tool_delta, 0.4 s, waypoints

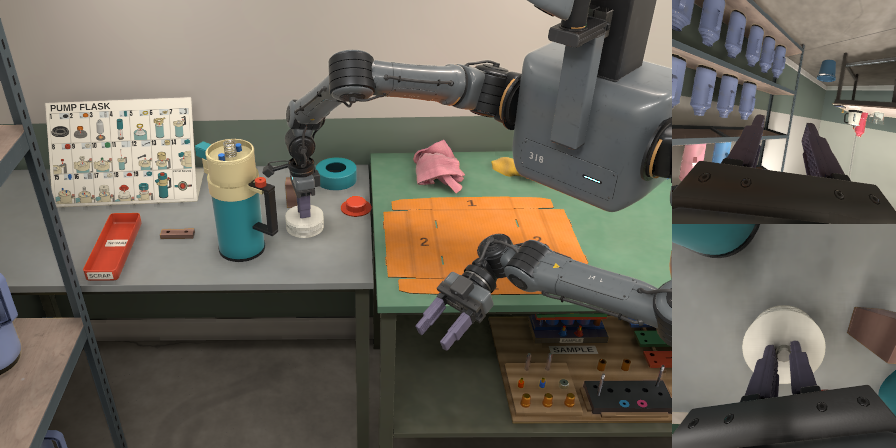R -116 1082 1633, 0 100 0, -24 0 97, 19. L 162 952 1004, -66 39 -64, 69 0 -72, 49. Base. Camera 1876, -2 57 82, 100 3 0

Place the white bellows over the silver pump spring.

R530493351500500496498 L500500500 B500500500
